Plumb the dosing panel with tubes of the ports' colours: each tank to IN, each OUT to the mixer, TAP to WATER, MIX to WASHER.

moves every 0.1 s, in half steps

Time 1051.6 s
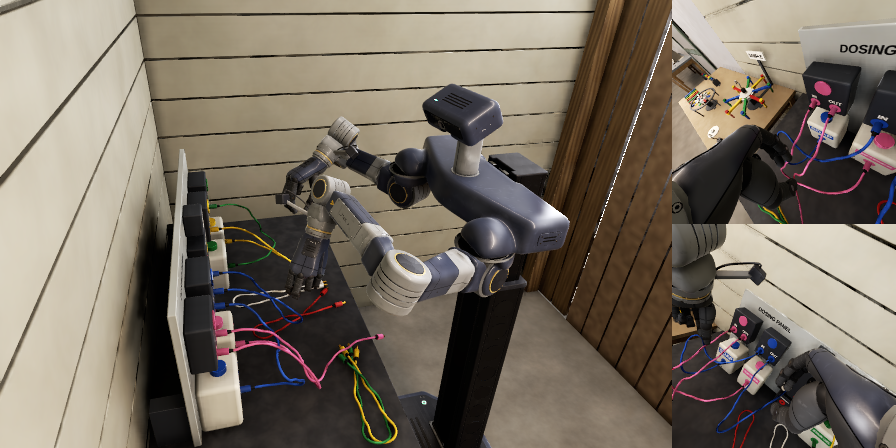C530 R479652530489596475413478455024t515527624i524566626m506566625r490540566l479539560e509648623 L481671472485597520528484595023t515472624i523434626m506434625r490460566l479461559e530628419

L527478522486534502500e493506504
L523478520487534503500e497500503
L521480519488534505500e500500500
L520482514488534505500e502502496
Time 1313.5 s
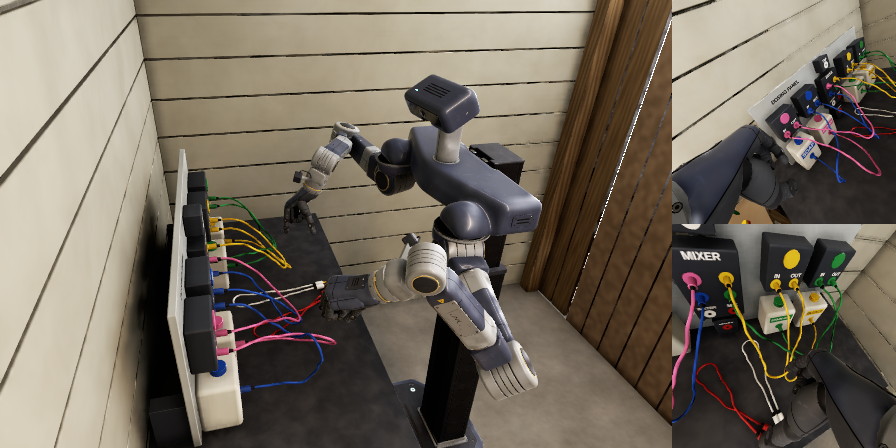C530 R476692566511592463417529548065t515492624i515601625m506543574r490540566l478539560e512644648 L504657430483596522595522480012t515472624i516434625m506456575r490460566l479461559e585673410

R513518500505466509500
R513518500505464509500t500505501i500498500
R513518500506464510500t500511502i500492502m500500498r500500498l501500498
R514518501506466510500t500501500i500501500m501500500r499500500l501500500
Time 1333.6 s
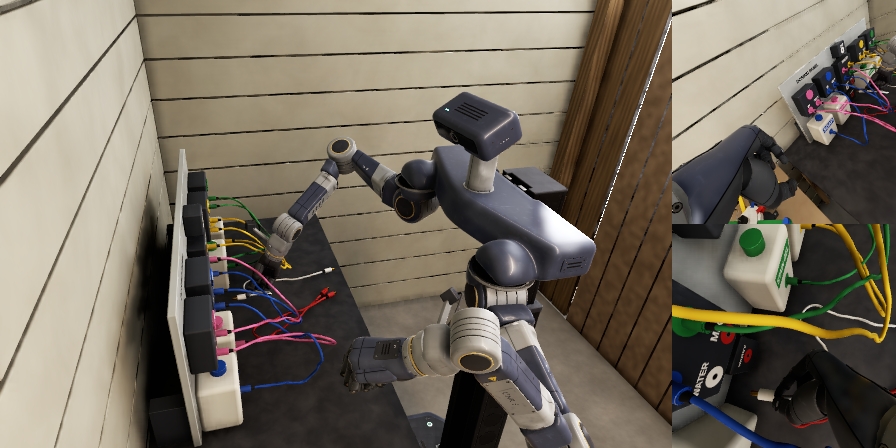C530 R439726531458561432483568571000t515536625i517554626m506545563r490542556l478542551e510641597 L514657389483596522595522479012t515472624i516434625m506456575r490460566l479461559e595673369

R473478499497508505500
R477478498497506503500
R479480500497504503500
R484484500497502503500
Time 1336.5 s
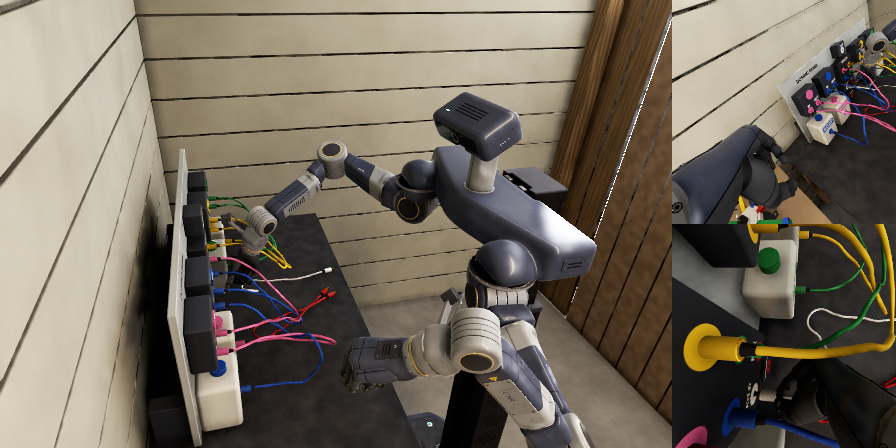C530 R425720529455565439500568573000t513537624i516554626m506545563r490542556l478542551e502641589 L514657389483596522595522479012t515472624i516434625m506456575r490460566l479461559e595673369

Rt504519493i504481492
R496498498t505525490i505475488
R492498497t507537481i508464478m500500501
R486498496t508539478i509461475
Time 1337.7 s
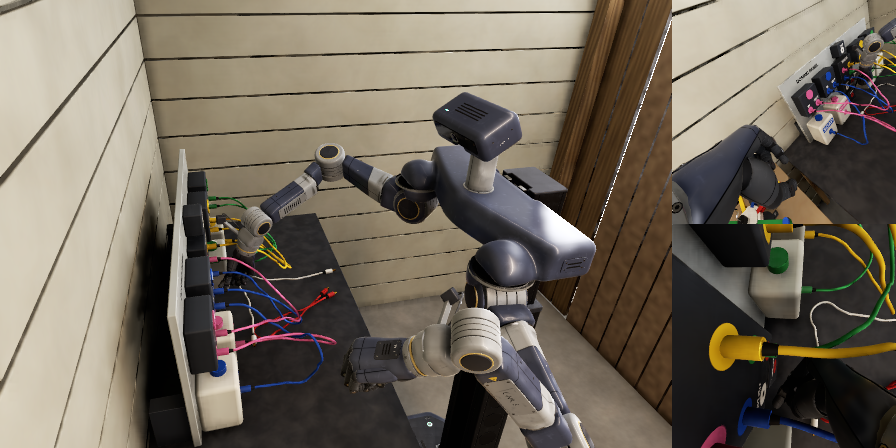C530 R421719528455565439499568573000t511558615i520531616m506546563r490543556l478542551e500642587 L514657389483596522595522479012t515472624i516434625m506456575r490460566l479461559e595673369

R499500498t504479509i497520510m500497511r500498510l501497509
R495500497
R490500495t504480508
R488502492t504486505i499514505l500500502e489502484
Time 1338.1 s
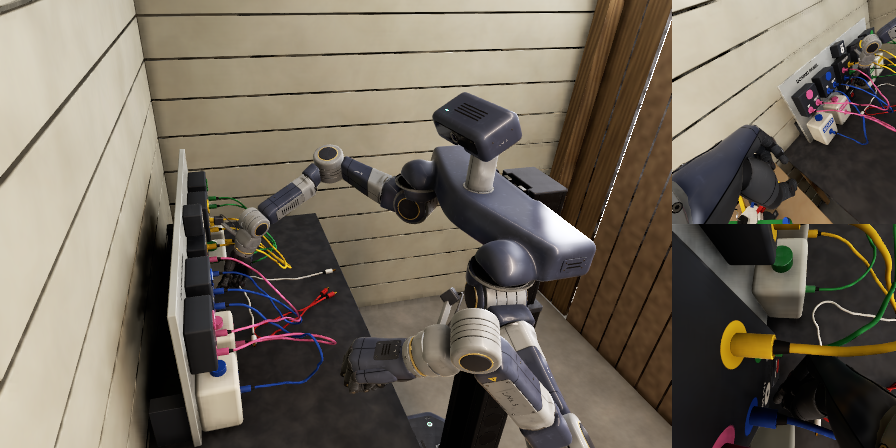C530 R419720527455565439499568573000t509549620i519540621m506543574r490540566l479539560e499643586 L514657389483596522595522479012t515472624i516434625m506456575r490460566l479461559e595673369

R487502490t505487505i499511504
R488500492t506492504i500507503
R492498494t506496503i499505502
Rt506498503
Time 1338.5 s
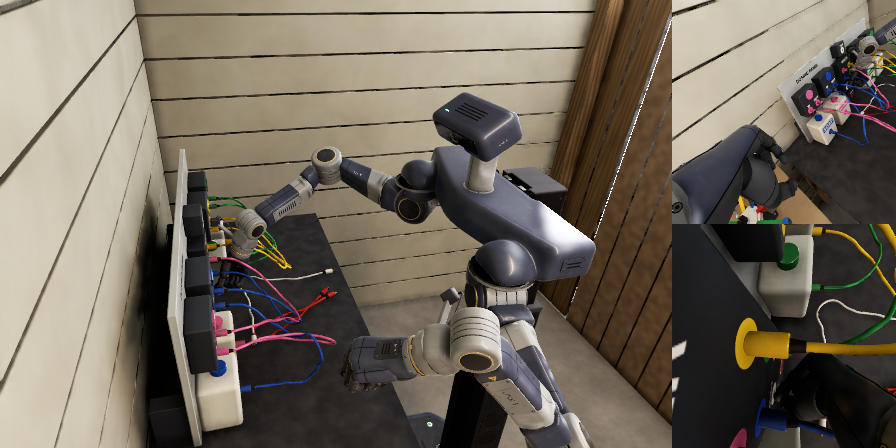C530 R417720526454564439499569573000t508546622i519543623m506543574r490541566l479539560e498644584 L514657389483596522595522479012t515472624i516434625m506456575r490460566l479461559e595673369

Rt506499503
Rt507500502i499504501
Rt507501502i499503501
Rt508505498i501493497m500500499r500500499l500500499
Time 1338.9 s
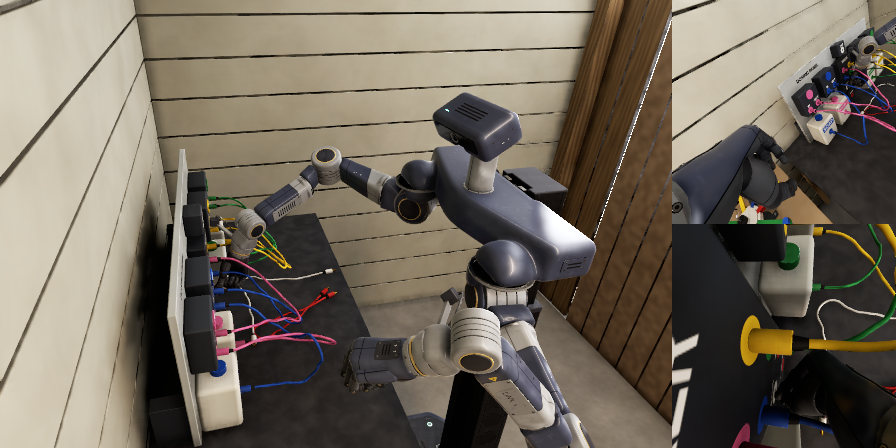C530 R417720526455565439499569573000t508547623i518545623m506544574r490541566l479539560e497644583 L514657389483596522595522479012t515472624i516434625m506456575r490460566l479461559e595673369

Rt510520490i504479488m500500497r500500497l500500498
Rt507495501i499506502
Ri499508503l500501499
Rt507502500i501498499m500500497r500500497l501501497
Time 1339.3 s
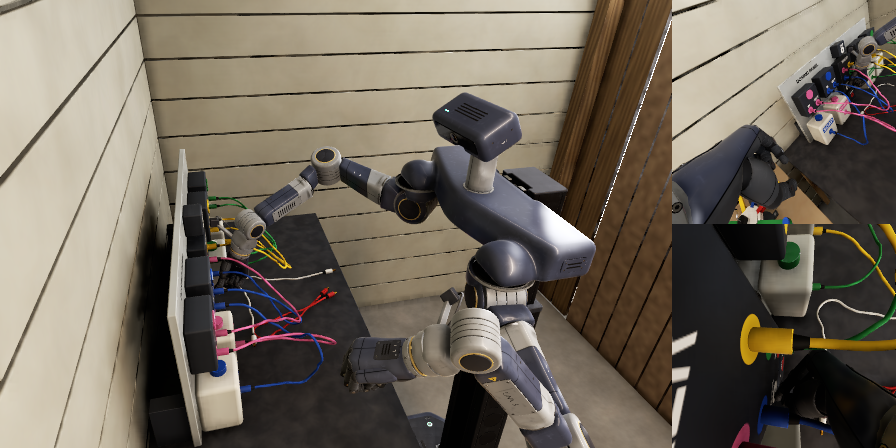C530 R417720526455565439499569573000t508548622i518544623m506544572r490541563l478539558e497644583 L514657389483596522595522479012t515472624i516434625m506456575r490460566l479461559e595673369

R501498502t508513496i503487494m500500497
R505500503t509514496i502485493
R512500508500502503500t508510497i501489495
R522504513t508503500i500500499m500499501r500500502l500500502
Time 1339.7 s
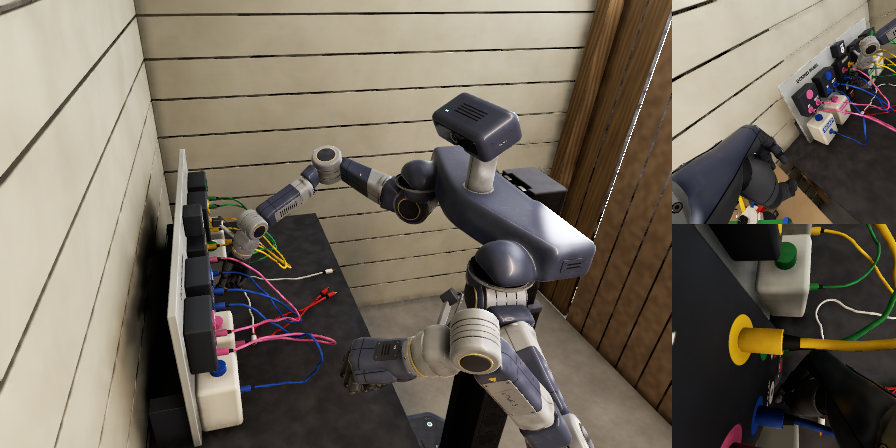C530 R418720526454564439499569573000t508548622i519541622m506544570r490540561l479540555e498643584 L513657389483596522595522479012t515472624i516434625m506456575r490460566l479461559e595673369

R527504516500500503500t508491501i498514503m500499504r500500504
R530504517t506481502i497523504r500500504
R531506515498500501500t506488501i498517504m500500502r500500502l500500502e516492518
R536508514t506481502i498522504m500500501r500500502e516492518
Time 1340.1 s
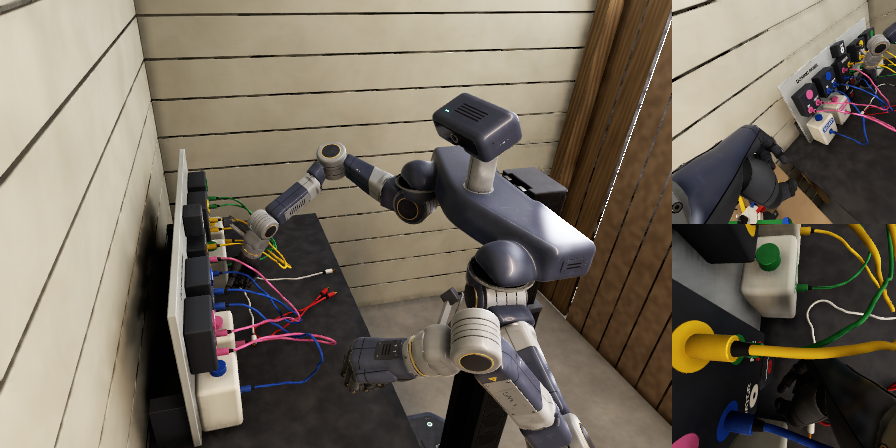C530 R425722530453563438498569572001t513535624i516559625m506543573r490540565l479540558e502642589 L514657389483596522595522479012t515472624i516434625m506456575r490460566l479461559e595673369

R543508513500498503500t502488501i499512501e518494521
R550510512501494502500m500500501l500500501e522490523
R556512510503490500500t501496500l500499501e524494525
R558512506503486500500e522496523
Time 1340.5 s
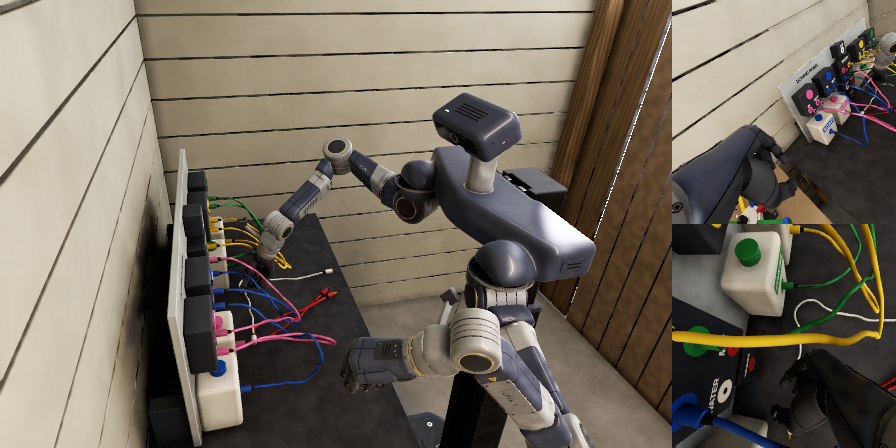C530 R434724532455564437494568573016t514525624i516568626m506543574r490540566l478539559e507640594 L514657389483596522595522479012t515472624i516434625m506456575r490460566l479461559e595673369

R559512502503480500500e523492520
R559514502504474499500i499501500e523490517
R559512502506470498500
R557510502506468498500
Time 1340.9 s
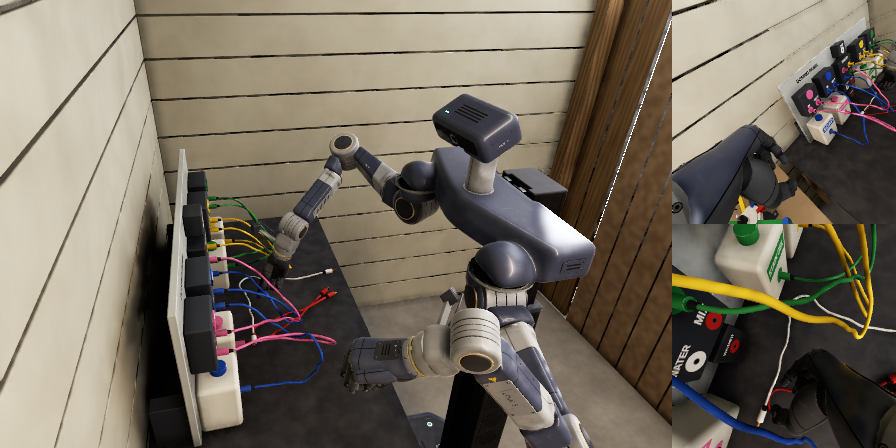C530 R449727532470566432479565573016t514525624i515569626m506543574r490540566l478539560e512638598 L514657389483596522595522479012t515472624i516434625m506456575r490460566l479461559e595674369

R555510503507466499500
R552510505509464498500e518490511
R549508505509464498500e514486507
R545506506509464498500e514486507
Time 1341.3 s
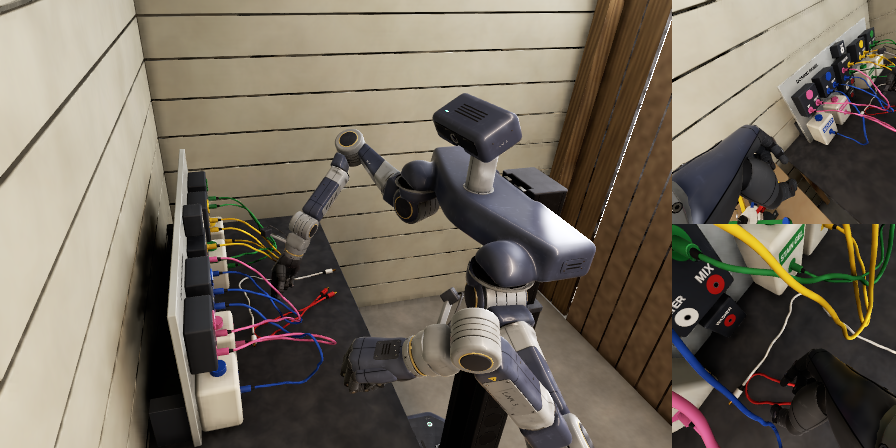C530 R460729532487571430463562569016t514525624i515569626m506543574r490540566l478539560e517636602 L514657389483596522595522479012t515472624i516434625m506456575r490460566l479461559e595673369

R542506506509464498500e517502514
R541506507508464501500e523516520
R540504510508464501500e521508516
R537502513510464499500
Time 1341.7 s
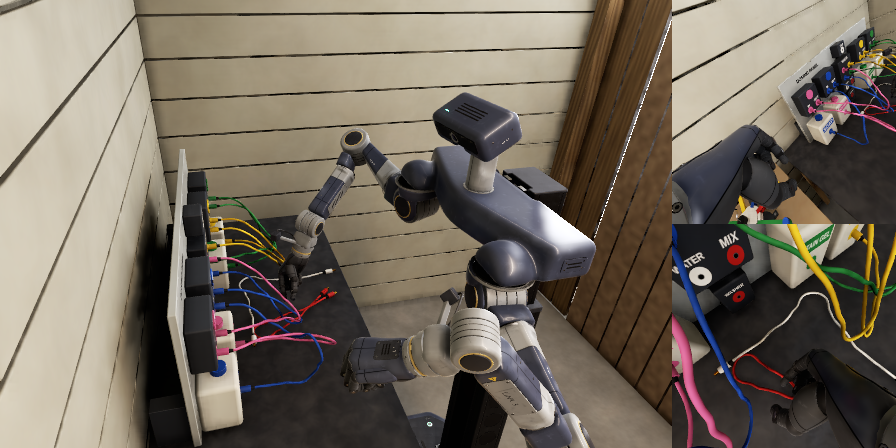C530 R470731534508576435443557559016t514525624i515569626m506543574r490540566l478539560e521637605 L514657389483596522595522479012t515472624i516434625m506456575r490460566l479461559e595673369

R537502513510464499500
R534502513510466499500
R533502514508466501500
R531502515508464501500
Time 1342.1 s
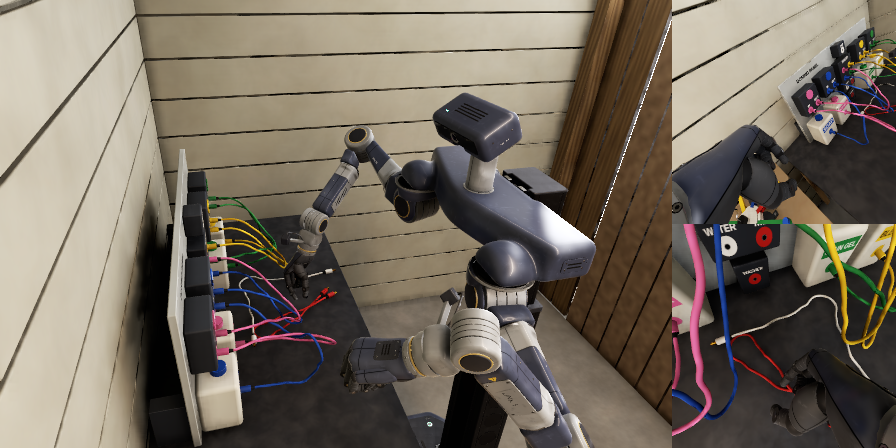C530 R478732538524580445429553546016t514525624i515569626m506543574r490540566l478539560e524635606 L514657389483596522595522479012t515472624i516434625m506456575r490460566l479461559e595673369

R530502517510464502500
R529502515510464502500e519512513
R526502515508464503500
R524500516507464505500
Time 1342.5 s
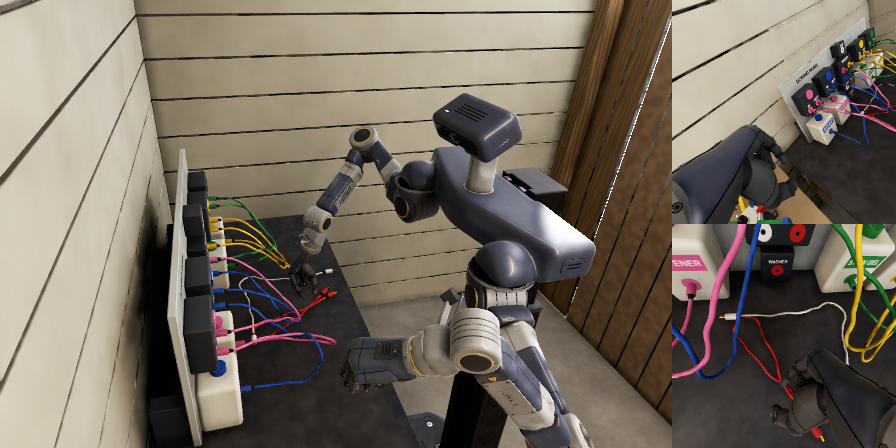C530 R484733541536584459417549528016t514525624i515569626m506543574r490540566l478539560e528636609 L514657389483596522595522479012t515472624i516434625m506456575r490460566l479461559e595674369

R526500518507464505500
R523502517507464505500
R521502519507464505500
R520500520507464505500e514488504
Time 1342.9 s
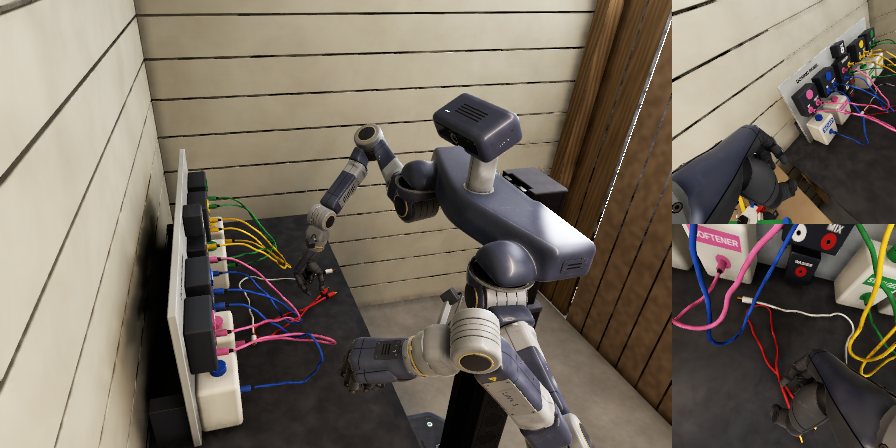C530 R489733545541587472411545510016t514525624i515569626m506543574r490540566l478539560e532634610 L514657389483596522595522479012t515472624i516434625m506456575r490460566l479461559e595673369

R518500521505464506500e511488501
R518502524505464506500
R518502524505464506500
R515502524502464506500
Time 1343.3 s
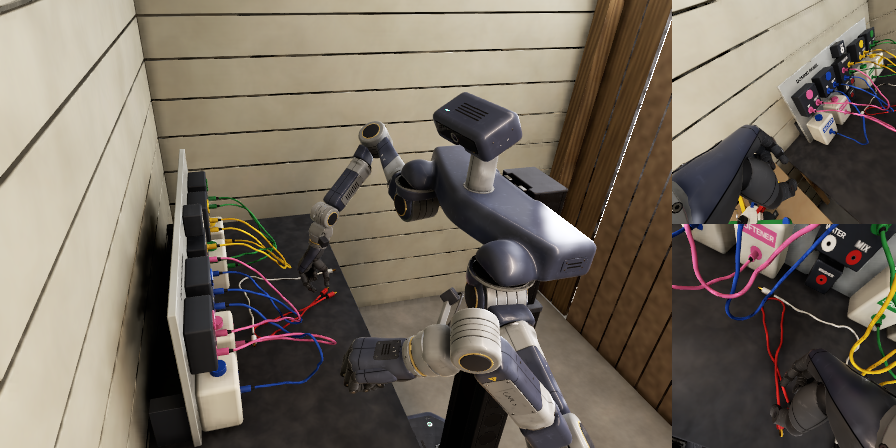C530 R492734551543590488410541487016t514525624i515569626m506543574r490540566l478539560e536632611 L514657389483596522595522479012t515472624i516434625m506456575r490460566l479461559e595673369

R514500522502464506500
R512500524502464509500
R511502525501464507500
R509502526500464506500
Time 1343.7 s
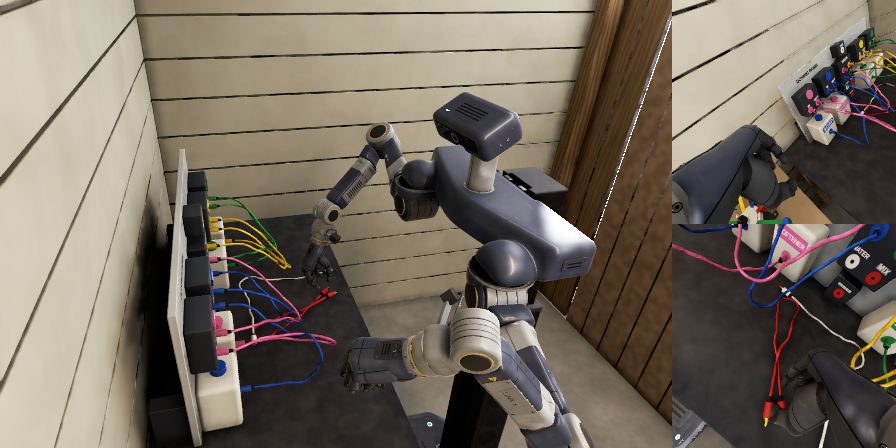C530 R495734557539592502416536460016t514525624i515569626m506543574r490540566l478539560e542634613 L514657389483596522595522479012t515472624i516434625m506456575r490460566l479461559e595673369

R508502528498464507500
R508502525498464507500e529514509
R506502526498462507500e520506504
R505502527498462507500e521512506
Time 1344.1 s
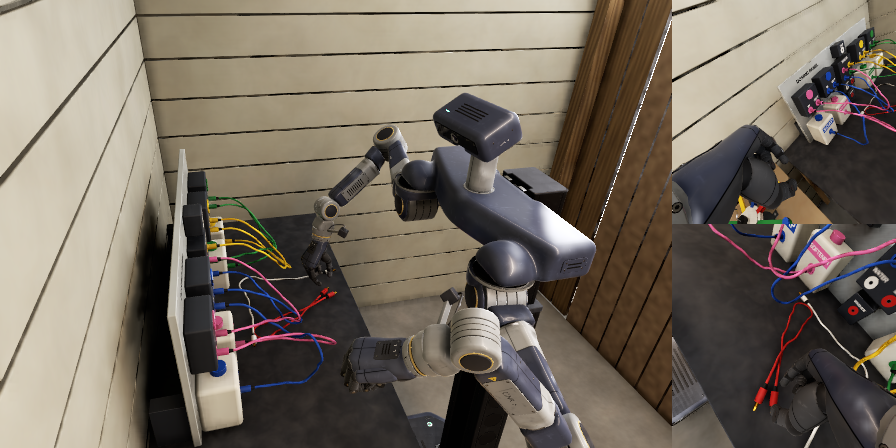C530 R496735563533594510428532438016t514525624i515569626m506543574r490540566l478539560e548637615 L514657389483596522595522479012t515472624i516434625m506456575r490460566l479461559e595673369

R505502530498464507500e529524509
R505502530495464507500e528530508
R503502529494464505500
R502502530494464505500
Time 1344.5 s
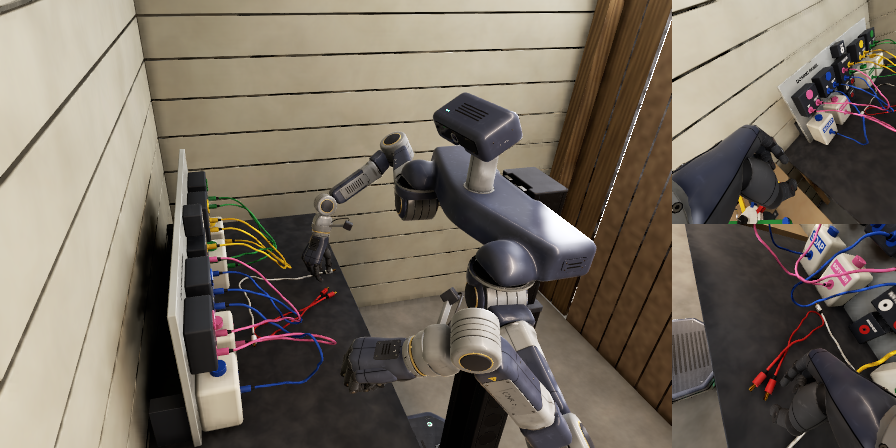C530 R496735570525596515447526420016t514525624i515569626m506543574r490540566l478539560e554643617 L514657389483596522595522479012t515472624i516434625m506456575r490460566l479461559e595673369

R501502528494462505500
R501502528494462505500
R499504530494464505500
R499504530493464504500e501522502
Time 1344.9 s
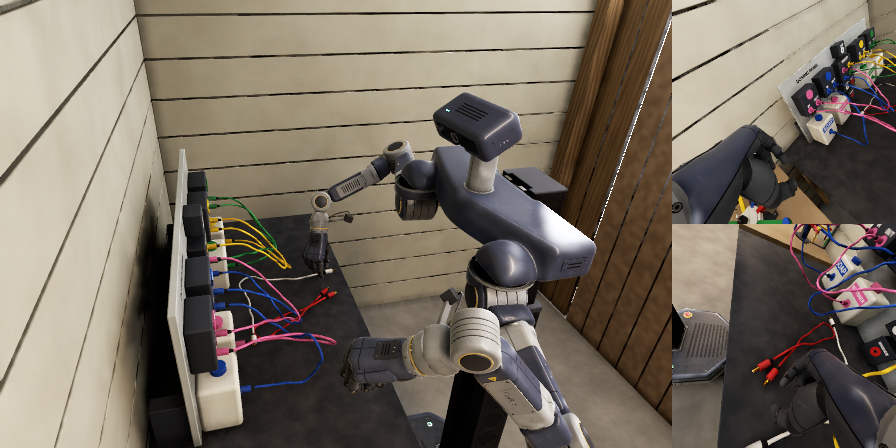C530 R495736576517597515470520407016t514525624i515569626m506543574r490540566l478539560e557650618 L514657389483596522595522479012t515472624i516434625m506456575r490460566l479461559e595673369

R499502530490464503500e493516501
R499502530490464503500
R498502528491464502500
R498502528491464502500
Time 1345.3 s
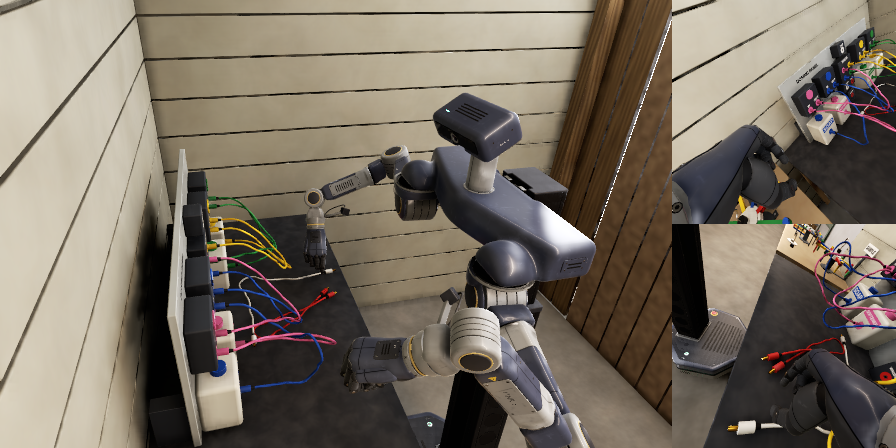C530 R494737582511599512496512401016t514525624i515569626m506543574r490540566l478539560e556654617 L514657389483596522595522479012t515472624i516434625m506456575r490460566l479461559e595673369

R496502530490466501500
R496504530490466501500
R496504530490466501500e468508496
R497502527489468499500
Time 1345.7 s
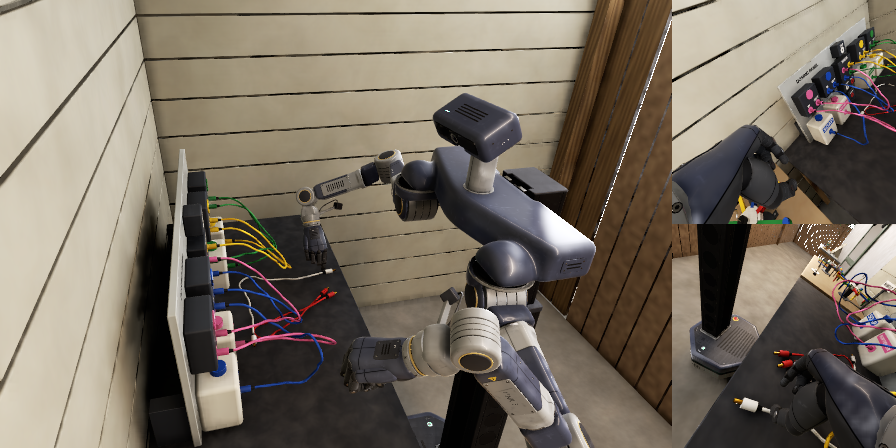C530 R493738589508599506522504402016t514525624i515569626m506543574r490540566l478539560e550658617 L514657389483596522595522479012t515472624i516434625m506456575r490460566l479461559e595674369

R497500521492474499500
R499500514494482500500
R501500510499490498500
R501500504500496500500
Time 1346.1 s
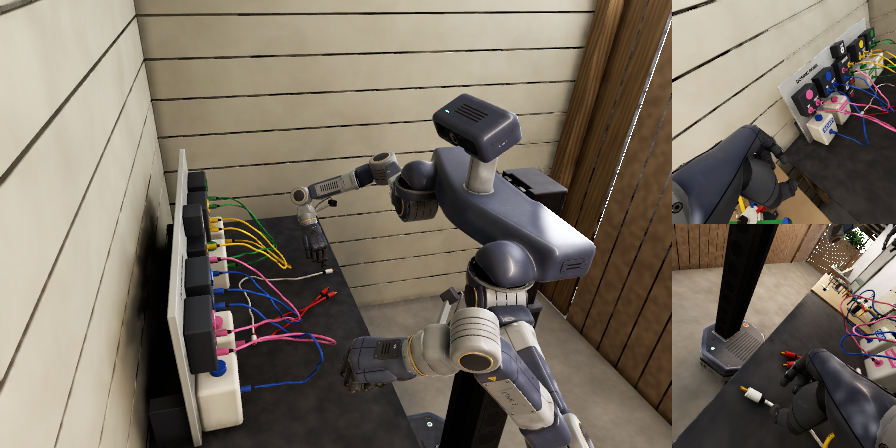C530 R492738591508600503533500406016t514525624i515569626m506543574r490540566l478539560e546659616 L513657389483596522595522479012t515472624i516434625m506456575r490460566l479461559e595673369

hold
hold
R507506502t501500501
R514514504500498500500t501499501i500499500
R522522507t501501500
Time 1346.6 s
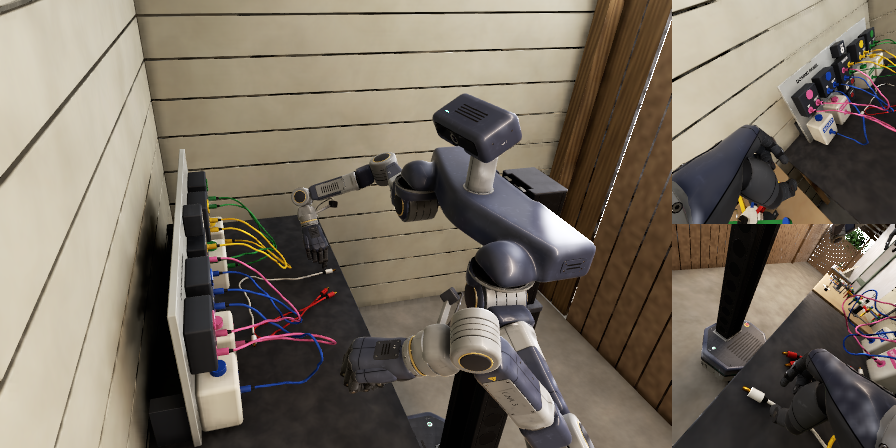C530 R494740592508600503534500406017t515525625i515569626m506543574r490540566l478539560e547660616 L513657389483596522595522479012t515472624i516434625m506456575r490460566l479461559e595673369

R528530511500498500500t500501500
R526532509500498500500e510512499
R521528509e510506499
R514524504
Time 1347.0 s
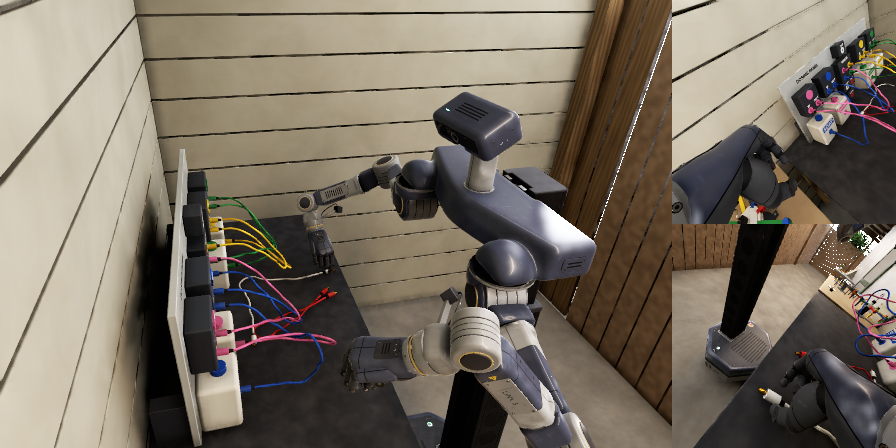C530 R498745594508600503535500406016t515526624i515568626m506543574r490540566l478539560e549663616 L514657389483596522595522479012t515472624i516434625m506456575r490460566l479461559e595673369

R507520502
R504514502
R503510500
hold
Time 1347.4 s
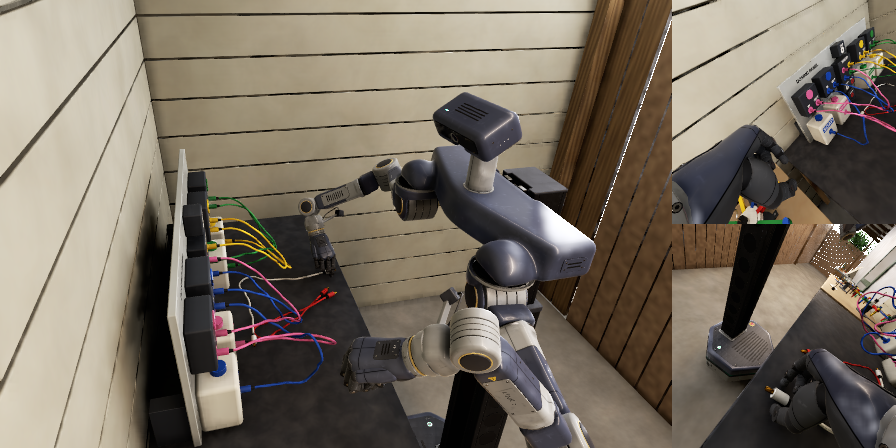C530 R500750594508600503535500406015t515526624i515568626m506543574r490540566l478539560e550665616 L513657389483596522595522479012t515472624i516434625m506456575r490460566l479461559e595673369

hold
Rt500504500i500495500
Rt500505500i500494500
Rt500505500i500494500
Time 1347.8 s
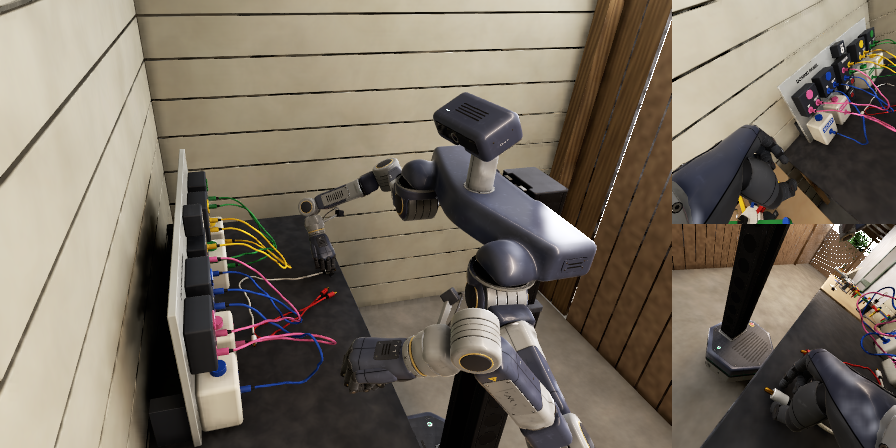C530 R500749594508600503535500406010t515529625i515565626m506543574r490540566l478539560e550665616 L514657389483596522595522479012t515472624i516434625m506456575r490460566l479461559e595673369

Rt500505500i501492500
Rt500505500i501492500
Rt500505500i501491500
Rt500502500i501491499
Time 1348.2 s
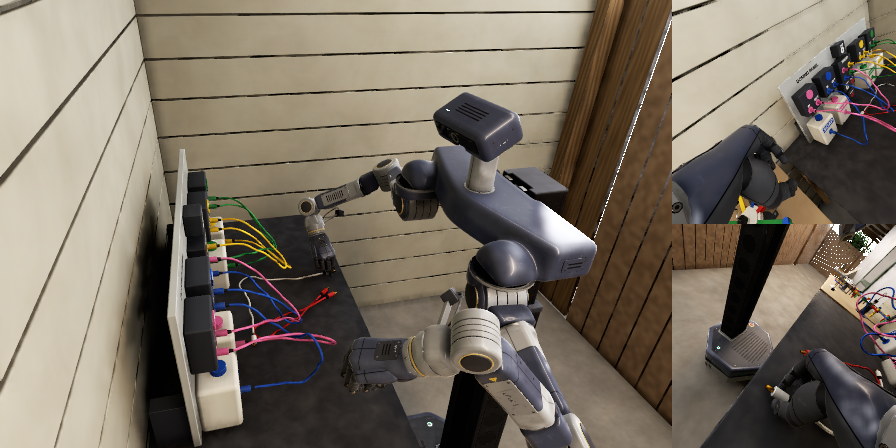C530 R500749594508600503535500406004t515533625i515561628m506543574r490540566l478539560e550665616 L514657389483596522595522479012t515472624i516434625m506456575r490460566l479461559e595673369

Rt500505498i501490496m500500499r500500499
Rt501511496i503485494m500500497r500500497l501501498
Rt501516494i503483493
Rt502517494m500500497r500500497l501501497
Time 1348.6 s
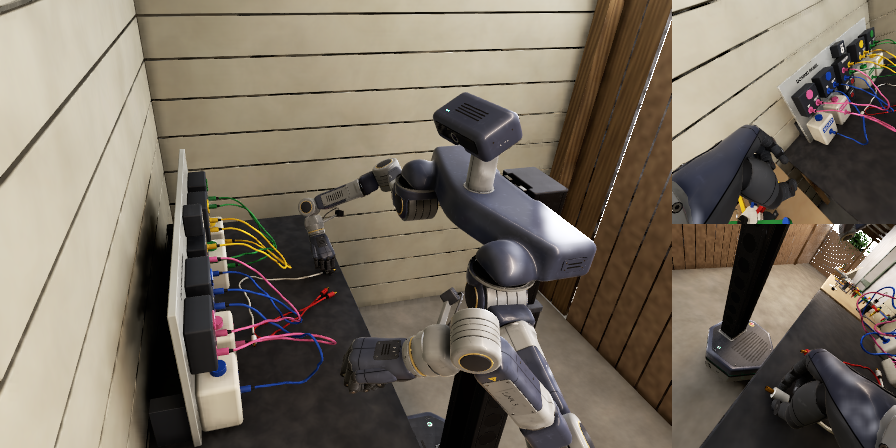C530 R500750594508600503535500406003t515533624i517558626m506544572r490540564l479540558e550665616 L514657389483596522595522479012t515472624i516434625m506456575r490460566l479461559e595673369

R503496503m500500497r500500497
R501490507t502515495m500500497l500500498
R503488521500508500500m500500497r500500497l500500498
R504490539500518500500
